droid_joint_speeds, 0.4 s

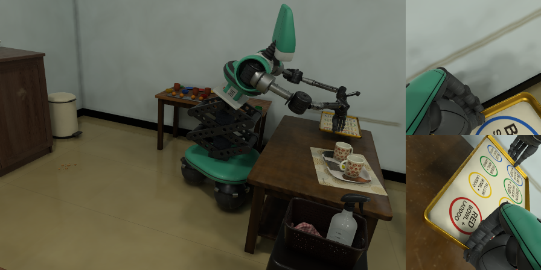R joints 97 7 -78 61 88 -56 -46, 641 120 543, 7 0 -100, 1 100 0, 0, tips 14 38 123, 18 50 124, 4 50 125, -12 50 121, -27 49 109. L joints 87 52 -63 61 32 -74 109, 719 536 544, 28 0 -96, -2 -100 -1, 0, tips 17 -38 124, 21 -50 125, 4 -51 124, -12 -51 121, -27 -50 109. Torso joints 13. Base. Camera 489 -1860 1183, -31 87 -38, 93 36 8

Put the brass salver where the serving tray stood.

[-0.13, -0.16, -0.07, -0.33, 0.06, 0.16, -0.23, 1.00, 0.000, 0.000, 0.000, 0.000, 0.000, 0.000, 0.000, 0.000, 0.000, 0.000, 0.000, 0.000, 0.000, 0.000, 0.000, -0.08, -0.20, -0.05, -0.37, -0.06, 0.26, 0.03, 1.00, 0.000, 0.000, 0.000, 0.000, 0.000, 0.000, 0.000, 0.000, 0.000, 0.000, 0.000, 0.000, 0.000, 0.000, 0.000, 0.003, 0.000, 0.000, 0.000]
